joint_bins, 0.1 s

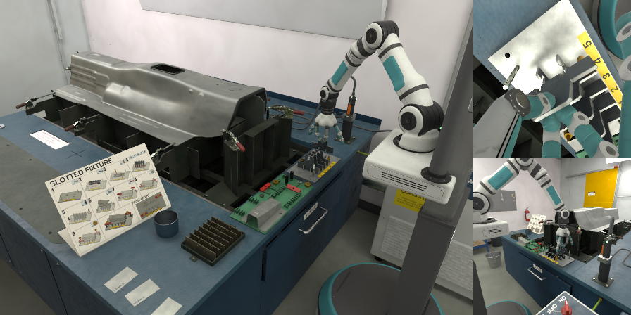R joints 27 40 106 0 34 -118, 519 -230 135, 0 1 -100, -1 100 1, 2, tips 0 -9 146, 91 -29 145, 6 7 147, -6 7 148, -90 -29 145. Torso joints 744. Base. Camera -166 1357 996, 54 -68 -50, -78 -62 0

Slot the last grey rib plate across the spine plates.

128 130 128 128 127 128 0 128 128 128 128 128 128 128 128 128 128 128 128 128 128 128 128 128 128 128
